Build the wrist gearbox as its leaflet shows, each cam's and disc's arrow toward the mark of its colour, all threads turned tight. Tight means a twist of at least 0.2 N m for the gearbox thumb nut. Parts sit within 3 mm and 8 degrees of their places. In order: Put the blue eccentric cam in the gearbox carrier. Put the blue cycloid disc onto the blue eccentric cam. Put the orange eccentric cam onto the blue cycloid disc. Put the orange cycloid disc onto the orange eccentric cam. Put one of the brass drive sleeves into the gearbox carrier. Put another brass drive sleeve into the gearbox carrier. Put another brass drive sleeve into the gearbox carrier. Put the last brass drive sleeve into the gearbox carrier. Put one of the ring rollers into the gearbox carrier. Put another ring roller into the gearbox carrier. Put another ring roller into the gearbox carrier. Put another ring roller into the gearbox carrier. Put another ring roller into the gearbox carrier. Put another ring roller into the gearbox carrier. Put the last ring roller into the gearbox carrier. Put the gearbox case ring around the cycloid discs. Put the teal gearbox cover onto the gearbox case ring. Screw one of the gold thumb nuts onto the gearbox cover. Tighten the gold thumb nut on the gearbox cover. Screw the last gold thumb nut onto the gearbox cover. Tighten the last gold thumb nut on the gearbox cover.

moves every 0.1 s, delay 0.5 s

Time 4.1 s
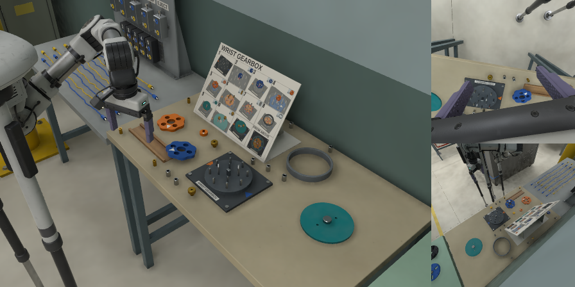C538 R440676483500600500412500547110e406638564

hold
B503500495
B512501484
B525503467
B537504451
B547503438
B552503431
B555503428
B553503429
B549503435
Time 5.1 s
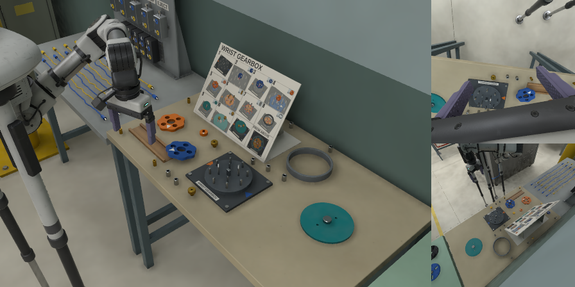C538 R444676480500600500416500554110e417638565

B540503446
B530503460
B517502476
hold
hold
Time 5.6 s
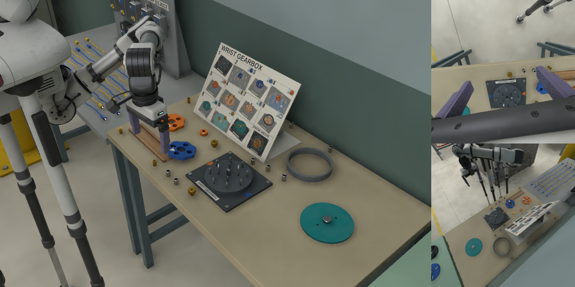C538 R456676472500600500431500572110e449638560

hold
hold
hold
hold
hold
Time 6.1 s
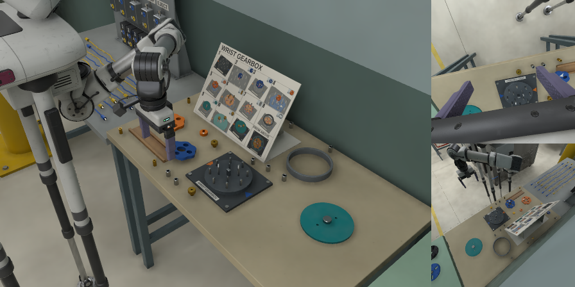C538 R459676468500600500437500578110e460638557

R502506519500499500460e507518515
R505512538500498500460e506526534
R507512553500497500460e499525549
R506507556500497500500e487513554
R505504557500497500460e479507556
R506504558501497500460e476509554
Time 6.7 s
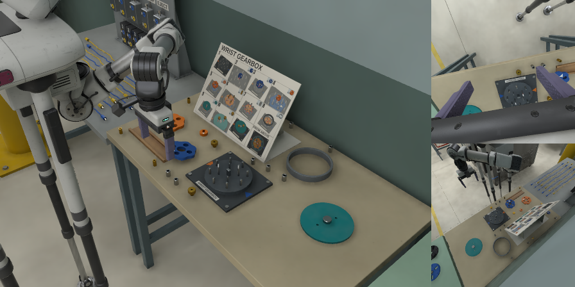C538 R459677470500600500437500577110e460640559

R507505559501497500470e475514551
R506505558501497501500e473516548
R506504558501497501500e465509547
R506504558501497500500e455500546
R506504558501497500500e452499542
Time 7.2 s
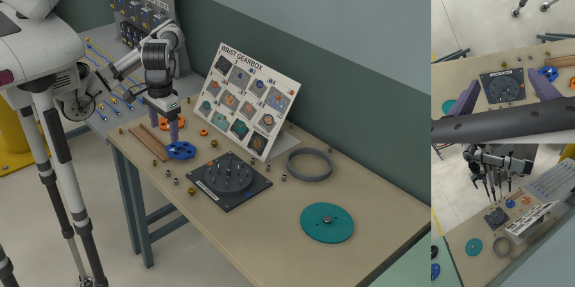C538 R462681495500600499433501574068e454648585

R506504557500497500500e449498537
R506505557500497500500e451502532
R506505557501497500500e449498527
R506504558501497500500e455504523
R507504558501497500500e456501518
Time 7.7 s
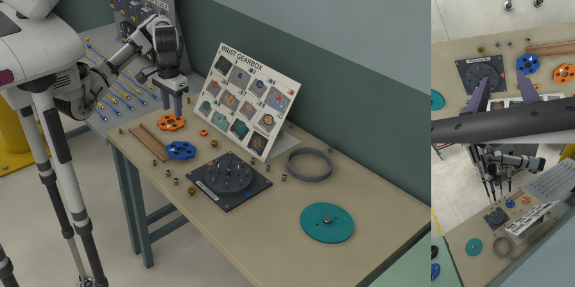C538 R465683525500600500429500571046e435652609

R507504558500497500500e458501514
R507504557500497500500e462501511
R506503557500497500500e464497507
R506504557501497500500e469498505
R506504558501497500500e475504505
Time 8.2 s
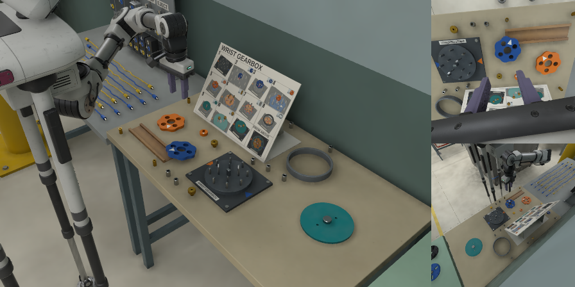C538 R468685554500600500426500567046e411654622

R507504557500497500500e479502503
R507504558500497500500e480495500
R507503557501497500500e485497500
R507504557501497499500e492504502
R507504558501497499500
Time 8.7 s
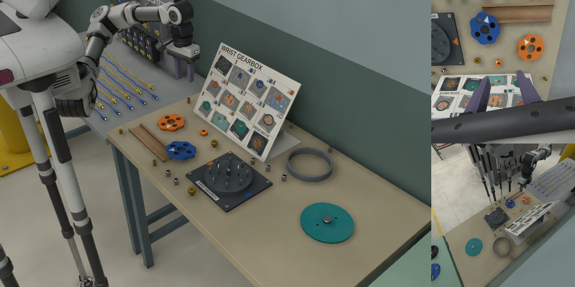C538 R471688583500600500423500563046e393654626

R507504558500497500500
R507504558500497500500
R509505557501497500500
R510507557501497499500
R513511555501497499500
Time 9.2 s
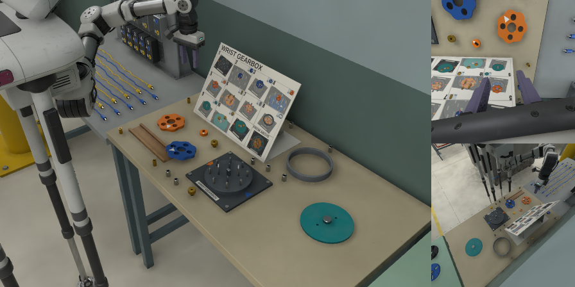C538 R474690613500600499419500559046e387655627

R518517552500497499500
R524526543501497500500
R529533533501498500500
R526534521
R519529512501499499500
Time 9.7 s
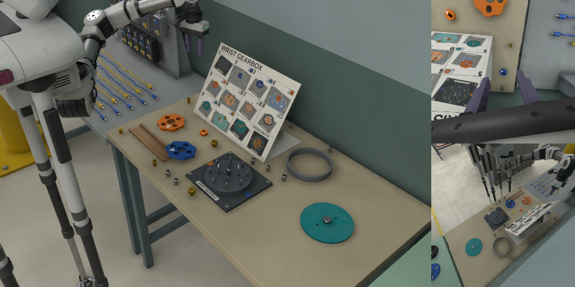C538 R477693642500600499416500555046e392659628

R510518505
hold
R501501499500500500500
R501500499
hold
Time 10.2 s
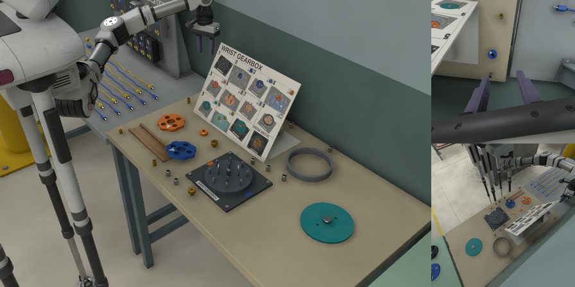C538 R487707660499600499415500552046e405666627

hold
R501515496497494502500
R503531491493488504500
R505543488490484505500
R506543486489483504500
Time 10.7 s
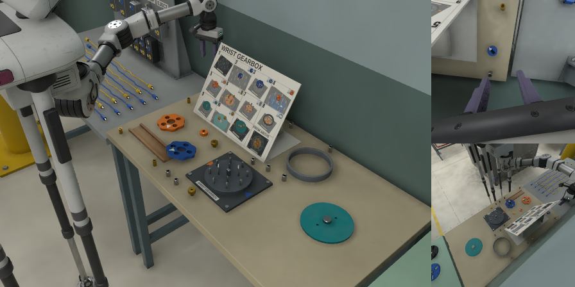C538 R489710661500600500414500552046e406667627

R505543485488483504500
R505542486489483503500
R504537489491486502500
R503529492493490501500
R501516497
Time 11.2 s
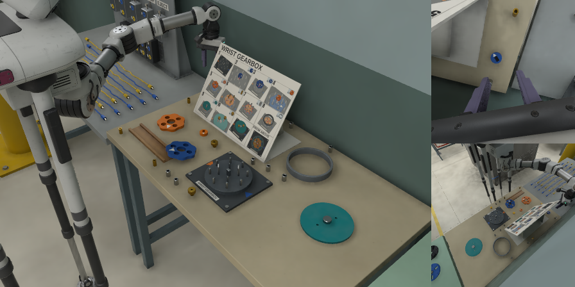C538 R491724656496599488406500534046e410675627

R501506499499498500500
hold
hold
hold
hold
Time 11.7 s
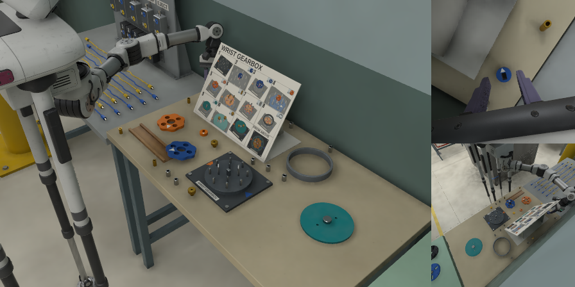C538 R492741651496596473401500514046e413686627

R499511499500499500500
R500521499
R500524499499499500500
R501517500
R500509500
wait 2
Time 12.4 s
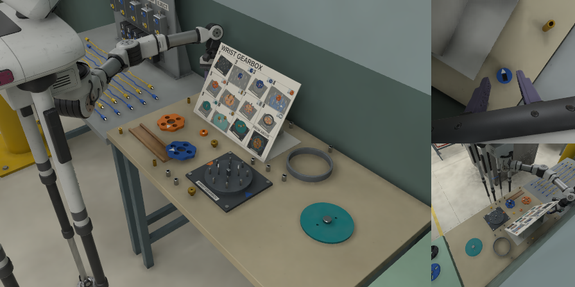C538 R492743651497596473401500512046e413688627

R500500500501500500460
R500500500500500500460
R500500500500500500460
R500500500
hold
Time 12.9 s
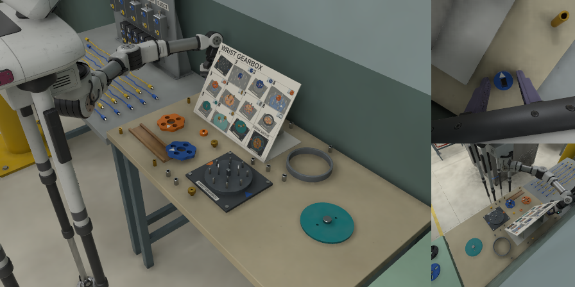C538 R492749651497596472401500512046e413690627

R500500500500500500464
R500500500
hold
hold
hold
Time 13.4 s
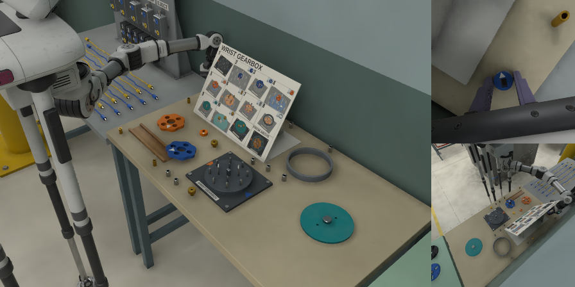C538 R492749651497596473401500512031e413690627

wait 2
R500494500
R500486500
R500476500
R497471498500499500500
R484472489500497500500
R468478479500494501500
R456482473499491501500
R454484469498490500500
R457484464497489500500
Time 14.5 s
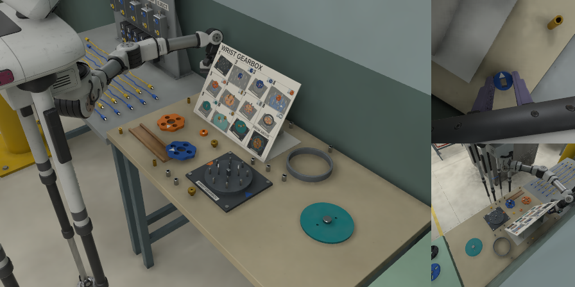C538 R492743651497596473401500512031e412686627

R463484459498489500500
R476485452498489501500
R490489446499490501500
R505494443499491501500
R514497443500491500500
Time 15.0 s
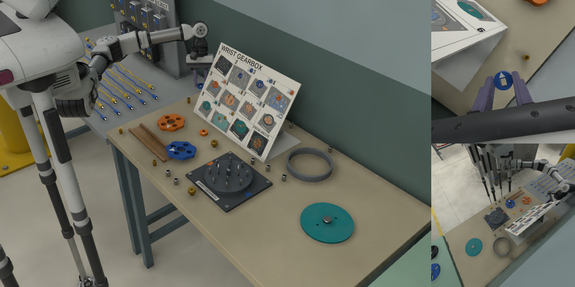C538 R475733639501596472400500499031e385684632

R518498443499491500500
R519498444500492500500
R520499444499492500500
R521499444500492500500
R520499444500492500500
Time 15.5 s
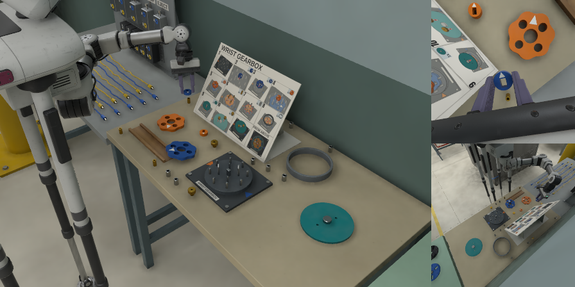C538 R469727614505596472402500481031e377682632

R520499444500492500500
R520499445500492499500
R520499445500492499500
R519499445500493500500
R519499445500493500500
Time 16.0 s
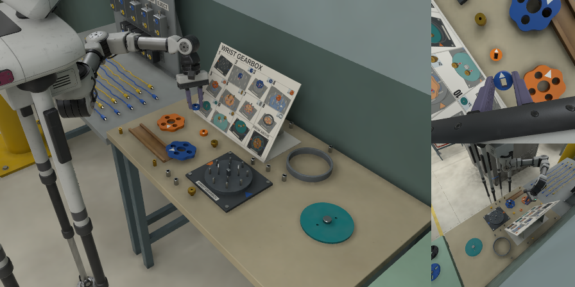C538 R480726583509596474406499466031e390678631

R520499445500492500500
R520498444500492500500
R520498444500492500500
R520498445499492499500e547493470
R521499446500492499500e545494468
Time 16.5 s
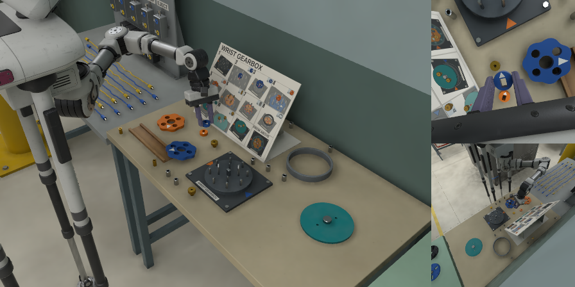C538 R489726558512596475411500455031e412672626

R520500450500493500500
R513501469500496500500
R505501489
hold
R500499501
